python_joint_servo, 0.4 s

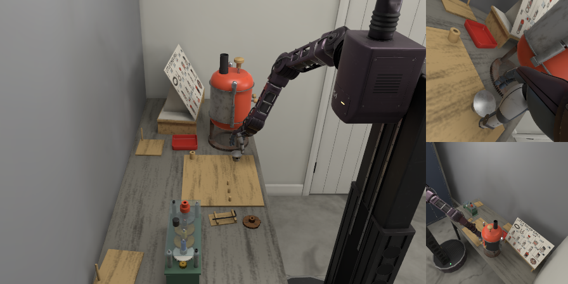R joints 33 59 -100 68 10 -40 140, 328 -487 77, 0 0 -100, 47 -88 0, 68, tips 12 -1 105, 19 79 106, 5 79 106, -8 34 55, -18 32 50. Torso joints 920. Base. Camera 552 928 983, -7 -85 -52, -100 6 3
arm.servo_j([0.568, 1.037, -1.737, 1.184, 0.180, -0.706, 2.446])
arm.gripper.move(0.068)
arm.move_thumb(0.012, -0.001, 0.105)
arm.move_index(0.019, 0.079, 0.106)
arm.move_middle(0.005, 0.079, 0.106)
arm.move_ring(-0.008, 0.034, 0.055)
arm.move_little(-0.018, 0.032, 0.050)
torso.move(0.920)
base.move(0.000, 0.000, 0.000)

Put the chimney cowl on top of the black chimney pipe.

arm.servo_j([0.519, 0.945, -1.721, 1.019, 0.163, -0.634, 2.471])
arm.move_index(0.020, 0.079, 0.106)
